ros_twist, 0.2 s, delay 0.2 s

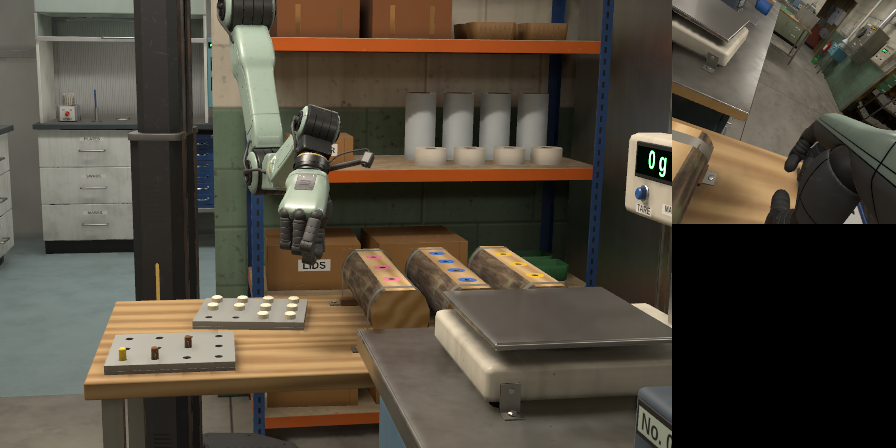R 252 -597 950, 0 1 -100, -20 -98 -1, 15, tips 22 33 129, 23 80 130, 8 53 90, -14 48 80. Base. Camera 294 -2102 1302, 0 98 -18, 100 0 1

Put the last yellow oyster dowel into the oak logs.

twist: {linear: {x: -0.215, y: -0.083, z: -0.019}, angular: {x: 0.03, y: 0.01, z: -0.26}}
gripper: {position: 0.015}
thumb: {thumb_x: 0.000, thumb_y: 0.000, thumb_z: 0.000}
index: {index_x: 0.000, index_y: 0.000, index_z: 0.000}
middle: {middle_x: 0.000, middle_y: 0.000, middle_z: 0.000}
ring: {ring_x: 0.000, ring_y: 0.000, ring_z: 0.000}
cmd_vel: {linear: {x: 0.000, y: 0.000}, angular: {z: 0.00}}
